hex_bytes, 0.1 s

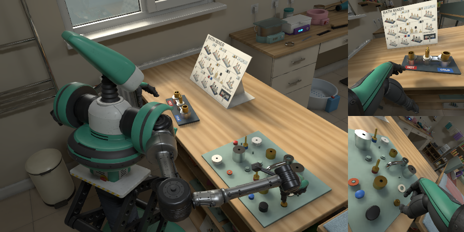R 313 864 677, -1 100 0, 61 0 79, 11, tips 15 28 124, 15 66 125, 7 43 74, -10 40 66, -22 40 59. L -219 853 1363, 36 89 -29, -70 5 -72, 96, tips 15 12 123, 21 -106 124, 4 -106 125, -13 -107 122, -28 -104 102. Base. Camera 927, -6 58 81, 100 10 0

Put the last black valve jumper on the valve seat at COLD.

80A804863800800800E13800800800800800800800800800800800800800800800800800800800800800000800800800800800800800800800800800800800800800800800800
